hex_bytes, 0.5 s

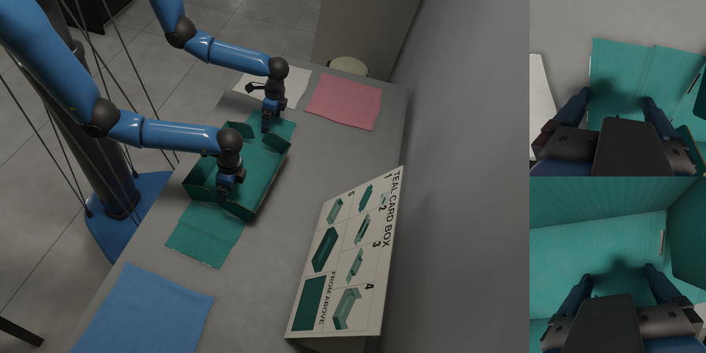R -49 919 625, 0 100 0, -34 0 -94, 93. L 81 916 932, -1 100 -3, -39 -4 -92, 94. Base. Camera 934, 5 80 60, 100 -6 0

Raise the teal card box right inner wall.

8008008008008008000157FC81677E80080080001F800800800
